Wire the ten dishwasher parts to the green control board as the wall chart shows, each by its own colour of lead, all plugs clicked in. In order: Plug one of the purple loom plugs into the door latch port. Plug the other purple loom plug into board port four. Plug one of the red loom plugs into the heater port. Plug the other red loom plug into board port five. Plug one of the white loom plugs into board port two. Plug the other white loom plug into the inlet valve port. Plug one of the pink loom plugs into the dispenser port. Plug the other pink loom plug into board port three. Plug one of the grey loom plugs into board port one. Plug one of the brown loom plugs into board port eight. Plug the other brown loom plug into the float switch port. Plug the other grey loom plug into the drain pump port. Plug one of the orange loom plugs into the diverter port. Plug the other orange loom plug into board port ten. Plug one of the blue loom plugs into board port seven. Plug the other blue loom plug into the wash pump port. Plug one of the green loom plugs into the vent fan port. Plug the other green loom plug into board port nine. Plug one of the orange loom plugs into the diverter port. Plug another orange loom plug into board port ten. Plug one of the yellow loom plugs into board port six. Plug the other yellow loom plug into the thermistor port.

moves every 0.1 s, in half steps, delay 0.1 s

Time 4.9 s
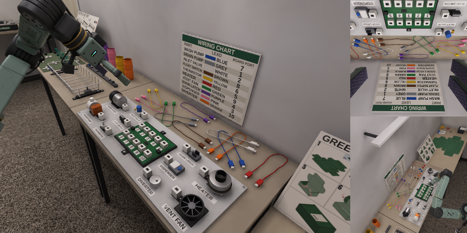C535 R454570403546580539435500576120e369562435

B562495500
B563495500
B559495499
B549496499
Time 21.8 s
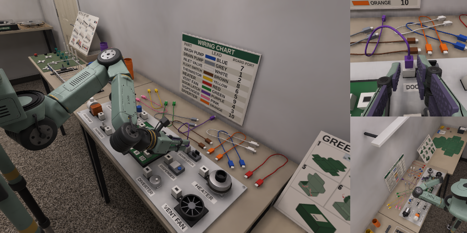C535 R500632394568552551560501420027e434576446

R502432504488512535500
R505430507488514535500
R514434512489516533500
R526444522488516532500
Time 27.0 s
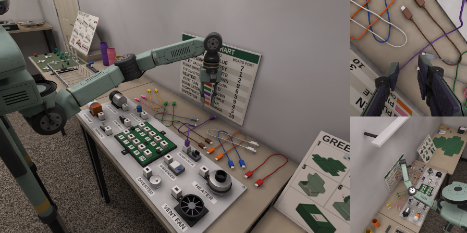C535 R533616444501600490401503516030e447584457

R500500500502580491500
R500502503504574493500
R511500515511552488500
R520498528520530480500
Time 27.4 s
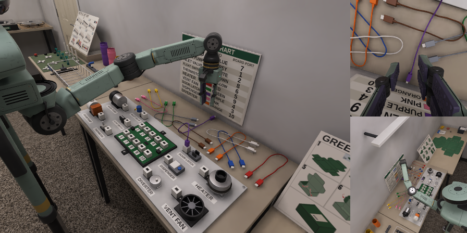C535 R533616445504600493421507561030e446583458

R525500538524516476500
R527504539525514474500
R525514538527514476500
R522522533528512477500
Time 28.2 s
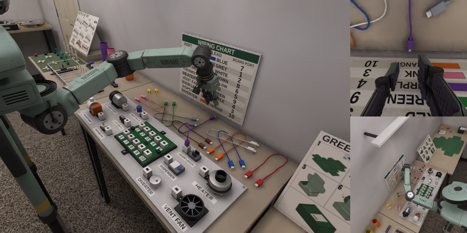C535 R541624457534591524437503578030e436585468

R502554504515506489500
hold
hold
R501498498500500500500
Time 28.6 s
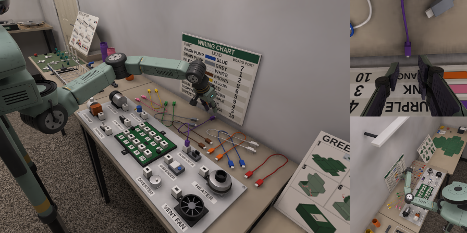C535 R541633458541586531440500580030e432589472

R501506498500500500497
R503534500
R503562500501498498500
R503566500
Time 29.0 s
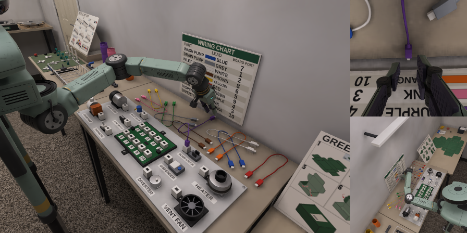C535 R542637458541586531440500580027e433590472

R501546498
R500520500
hold
hold
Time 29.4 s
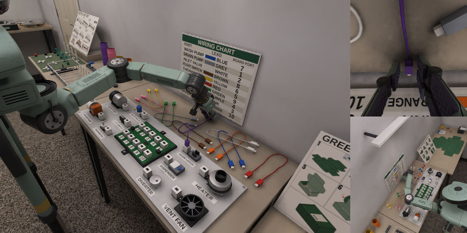C535 R542645458542585532440500580027e433594473

R500504500500500500473
hold
hold
R501504498499500502500
hold
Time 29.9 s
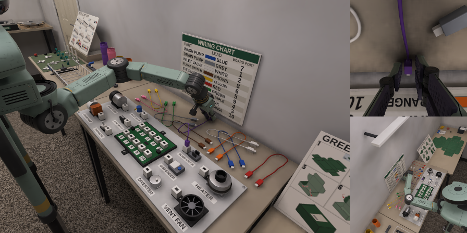C535 R542645458542585532439500580017e433594473

hold
hold
hold
R500496500499500502500
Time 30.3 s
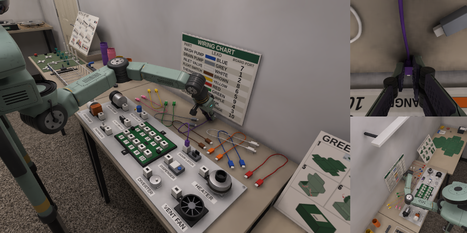C535 R542645458541585532439500579012e433594472

R502464501492500512500
R503430503486500519500
R503436500487500515500
hold
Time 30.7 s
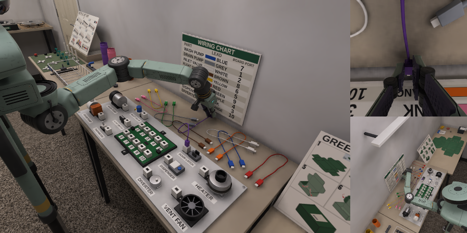C535 R542636458534590526439500580012e436589469

R500500503
hold
hold
R500468500
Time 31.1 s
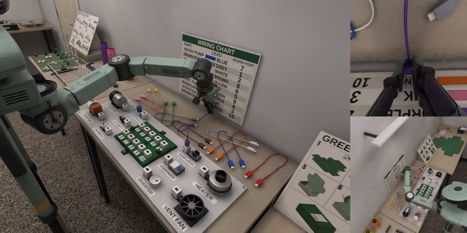C535 R542635458533591525439500579012e436589469

R500436500
R498416499
R498420499
R501422498
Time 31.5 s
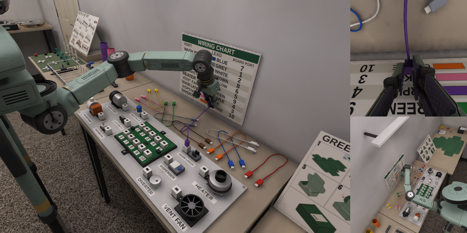C535 R542623458533591525439500579012e436582467

R503426500
R500454500
R500482500
hold
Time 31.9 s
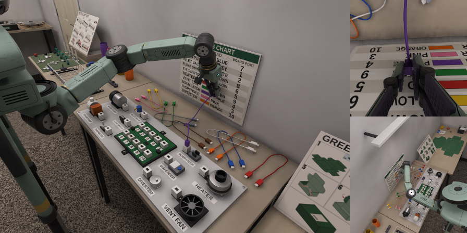C535 R542611458533591525439500579012e437578464

hold
hold
hold
R497502500499500502500
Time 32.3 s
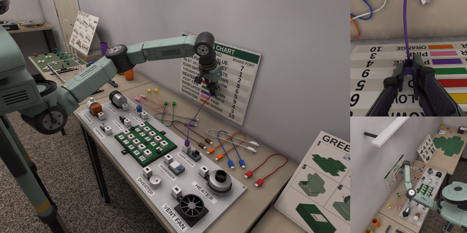C535 R542611458533591525439500579012e437577464

R491506498498498506500
R486510495495492509500
R477516490491486513500e505490491
R468518485485482517500e501482490
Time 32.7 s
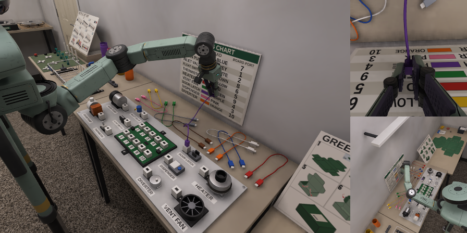C535 R541612457530592524438500578012e438578463

R458518479480476520500e501480490
R449520474473468524500e501482490
R441518470469462526500e498484493
R434516463465456528500e490488502
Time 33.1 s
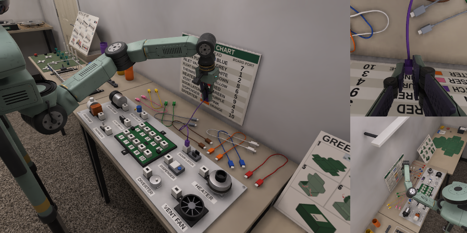C535 R533616453514598515425500566012e438574462

R425512458458448527500e477492517
R422508453449442525500e460498534
R419504450445436521500e435506552
R423498451447438515500e416512562
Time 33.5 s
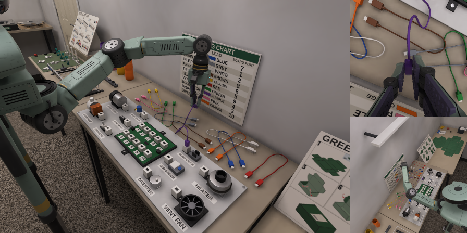C535 R518618444496599488407501536012e432572465

R428496452451442507500e401514564
R435494456455448503500e395520559
R439492460457452497500e389522554
R441492461460456494500
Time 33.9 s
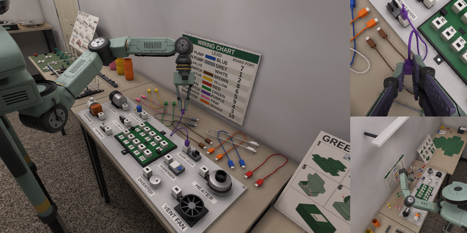C535 R504618434502589455400500495012e414574477

R445490462464460492500
R447488464468462491500
R447488464470464489500
R450488466474466488500
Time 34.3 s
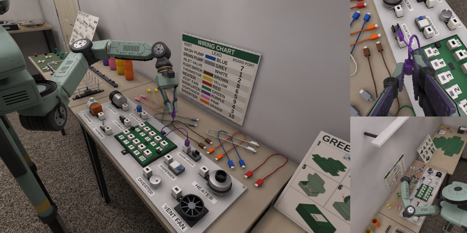C535 R492616427523575438406500466012e391578485

R454488468478470489500e401516504
R458488471481474488500e413508496
R461490474482478490500e422508492
R466492478487482491500e436512491
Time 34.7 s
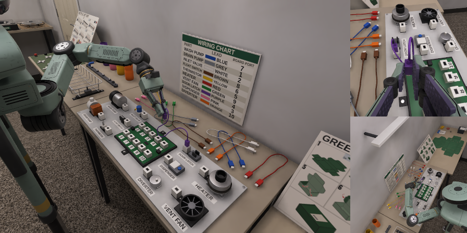C535 R483614420543562434416500445012e370581486

R473494482488486492500e447508491
R481494486492490493500e460502491
R485496490495494496500
R492498493497496497500
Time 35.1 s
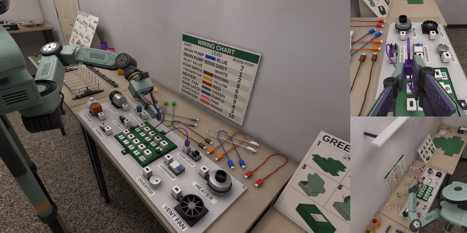C535 R477613416554554435423500436012e357582483

R497500497
hold
hold
hold
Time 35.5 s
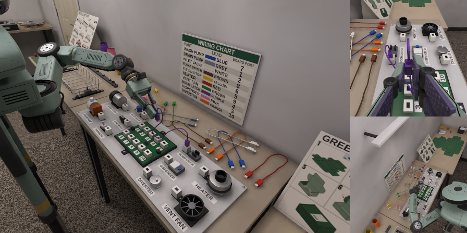C535 R476613415555553435424500435012e356583483

R500528500
R500558500500502500500
R500574500
R502568501
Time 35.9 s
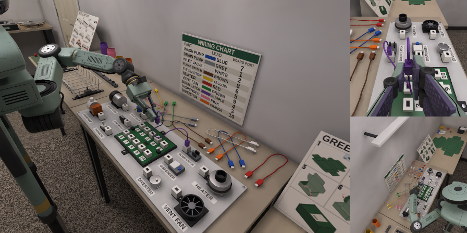C535 R476620415555552435423500436012e357587484

R500542500
R500514500
hold
R500500500
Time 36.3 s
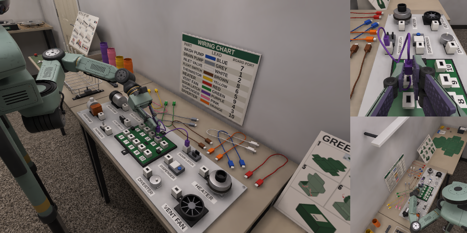C535 R476627415555552435423500436012e358589485

R500504500
R500520500499500502500
R500534500
R502526501
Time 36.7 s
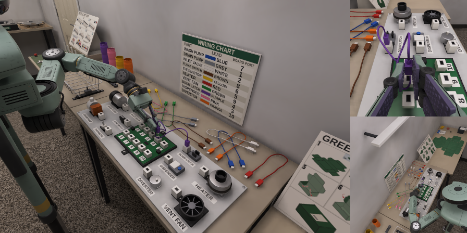C535 R476629415554553435423500436012e358590485

R500512500
hold
hold
hold
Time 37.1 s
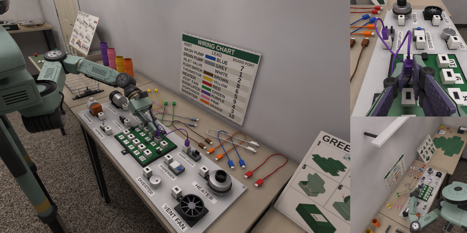C535 R476633415554552435423499436012e358591486

R501500498
R504500495
R508500491
R511500488
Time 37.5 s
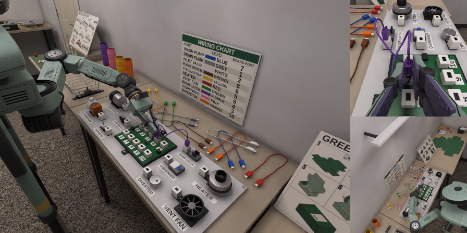C535 R477633414554553435423499436012e359591486

R512500486
R513500485
R511500488
R504500495
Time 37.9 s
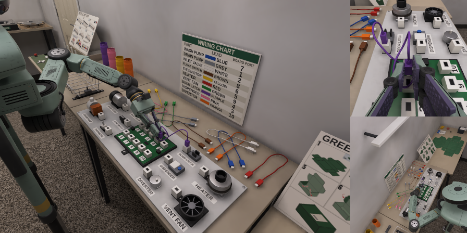C535 R479633411554553435423499436012e364588486

R489498512
R479498524
R480498523
R489500512
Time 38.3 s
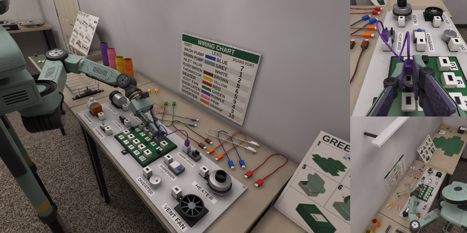C535 R476632415555552435424499436012e358591486

R497504503
R500508500
R501512498
R501516498502500501500
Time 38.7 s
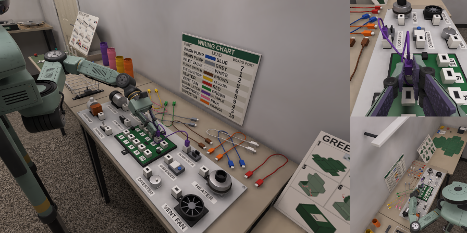C535 R476634415554552435423499436012e358592486

R501520498505500504500
R501524498506500505500e511474499
R501522498
R500514500
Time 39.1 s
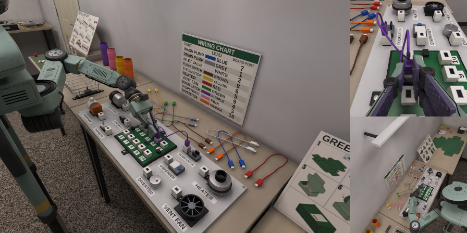C535 R476636415554554435424499436012e359590486

hold
hold
R501506498505500504510
R501500498505500504511
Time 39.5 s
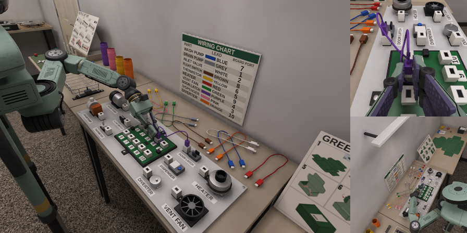C535 R476636415554554435424499436013e360590486

R501496498
hold
hold
R496496505
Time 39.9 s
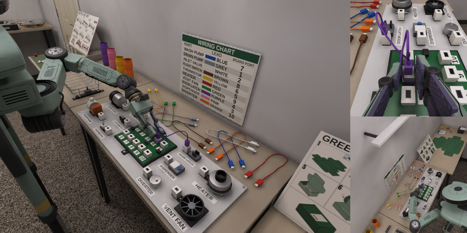C535 R476635415553556436424499436023e360588485

R476476530
R457450552500500503500
R467422543500500516500
R488398519502502531500
